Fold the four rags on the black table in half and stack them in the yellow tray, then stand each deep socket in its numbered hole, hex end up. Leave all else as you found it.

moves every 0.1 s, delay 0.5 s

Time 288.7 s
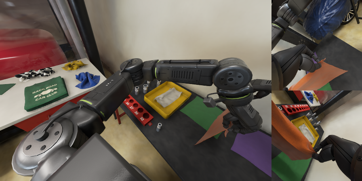C544 R620576318520597516437500578000t512533604i514547605m505537555r491535548l481534544e617541222 L578576284513599510437501577000t512467604i514455604m505462553r491464547l482465543e495551331 E536544

hold
hold
hold
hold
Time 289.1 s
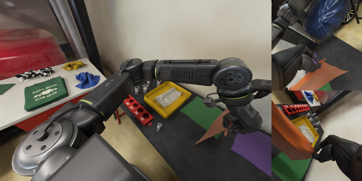C544 R620576318520597516437500578000t512533604i514547605m505537555r491535548l481534544e617541222 L578576284513599510437501577000t512467604i514455604m505462553r491464547l482465543e495551331 E536544

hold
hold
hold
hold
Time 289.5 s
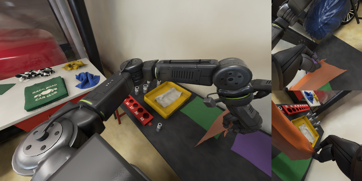C544 R620576318520597516437500578000t512533604i514547605m505537555r491535548l481534544e617541222 L578576284513599510437501577000t512467604i514455604m505462553r491464547l482465543e495551331 E536544

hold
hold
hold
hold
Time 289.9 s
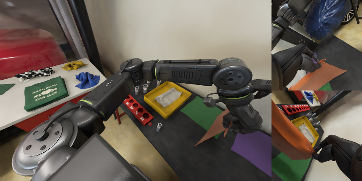C544 R620576318520597516437500578000t512533604i514547605m505537555r491535548l481534544e617541222 L578576284513599510437501577000t512467604i514455604m505462553r491464547l482465543e495551331 E536544

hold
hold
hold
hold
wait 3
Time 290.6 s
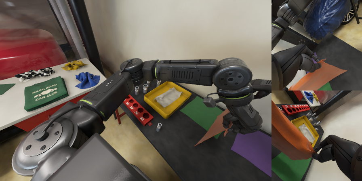C544 R620576318520597516437500578000t512533604i514547605m505537555r491535548l481534544e617541222 L578576284513599510437501577000t512467604i514455604m505462553r491464547l482465543e495551331 E536544

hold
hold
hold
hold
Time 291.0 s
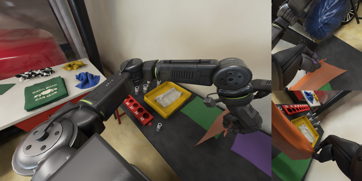C544 R620576318520597516437500578000t512533604i514547605m505537555r491535548l481534544e617541222 L578576284513599510437501577000t512467604i514455604m505462553r491464547l482465543e495551331 E536544

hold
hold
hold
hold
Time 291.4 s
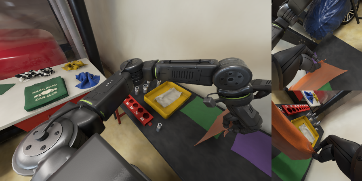C544 R620576318520597516437500578000t512533604i514547605m505537555r491535548l481534544e617541222 L578576284513599510437501577000t512467603i514455604m505462553r491464547l482465543e495551331 E536544

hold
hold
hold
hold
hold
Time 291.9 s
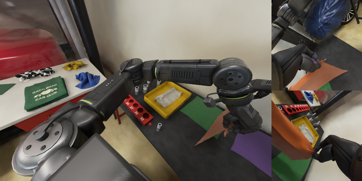C544 R620576318520597516437500578000t512533604i514547605m505537555r491535548l481534544e617541222 L578576284513599510437501577000t512467603i514455604m505462553r491464547l482465543e495551331 E536544

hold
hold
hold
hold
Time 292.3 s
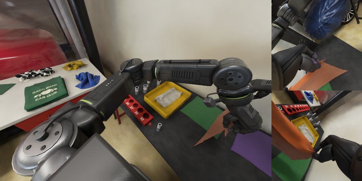C544 R620576318520597516437500578000t512533604i514547605m505537555r491535548l481534544e617541222 L578576284513599510437501577000t512467603i514455604m505462553r491464547l482465543e495551331 E536544

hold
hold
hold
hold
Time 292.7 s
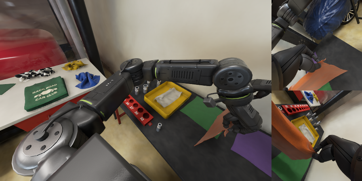C544 R620576318520597516437500578000t512533604i514547605m505537555r491535548l481534544e617541222 L578576284513599510437501577000t512467603i514455604m505462553r491464547l482465543e495551331 E536544

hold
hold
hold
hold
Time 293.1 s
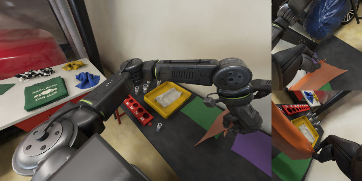C544 R620576318520597516437500578000t512533604i514547605m505537555r491535548l481534544e617541222 L578576284513599510437501577000t512466603i514455604m505462553r491464547l482465543e495551331 E536544

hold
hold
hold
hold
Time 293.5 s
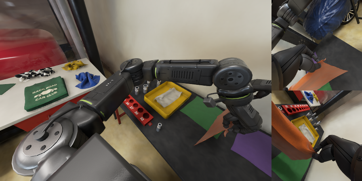C544 R620576318520597516437500578000t512533604i514547605m505537555r491535548l481534544e617541222 L578576284513599510437501577000t512467603i514455604m505462553r491464547l482465543e495551331 E536544

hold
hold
R499498499 L498493500
R499497499501500500500 L498487500501500499500
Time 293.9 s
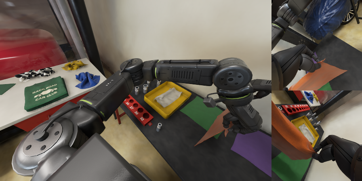C544 R620576318520597516437500578000t512533604i514547605m505537555r491535548l481534544e617541222 L578576284513599510437501577000t512467603i514455604m505462553r491464547l482465543e495551331 E536544

R499496499 L498481500e500484499
R498496499 L498480499e498477499
L498485499
hold
hold
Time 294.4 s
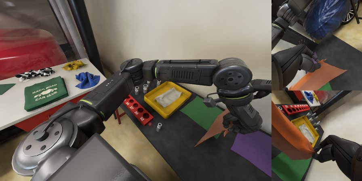C544 R620576318520597516437500578000t512533604i514547605m505537555r491535548l481534544e617541222 L578576284513599510437501577000t512467603i514455604m505462553r491464547l482465543e495551331 E536544

hold
L498499500
hold
hold
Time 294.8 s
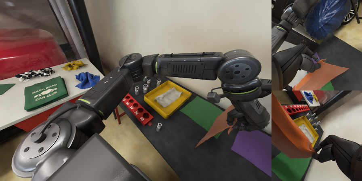C544 R620575318520597517437499578000t512533604i514547605m505537555r491535548l481534544e617541221 L578570284514598511437501577000t512467603i514455604m505462553r491464547l482465543e495545331 E536544

hold
hold
hold
hold
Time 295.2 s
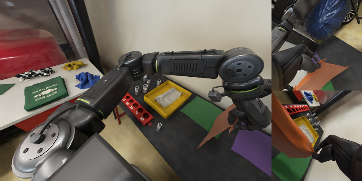C544 R620575318520597517437499578000t512533604i514547605m505537555r491535548l481534544e617541221 L578570284514598511437501577000t512467603i514455604m505462553r491464547l482465543e495544330 E536544

B501501500
B506507500
B514517500
B523528500
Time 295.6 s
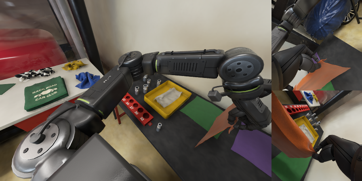C544 R620575318520597517437499578000t512533604i514547605m505537555r491535548l481534544e617541221 L578570284514598511437501577000t512467603i514455604m505462553r491464547l482465543e495544331 E536544

B531536500
B537543501
B541548501
B543551500
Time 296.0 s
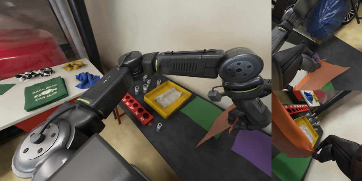C544 R620575318520597517437499578000t512533604i514547605m505537555r491535548l481534544e617541222 L578570284514598511437500578000t512466603i514455604m505462553r491464547l482465543e494544332 E536544

B544551500
B542549500
B539545501
B533539500
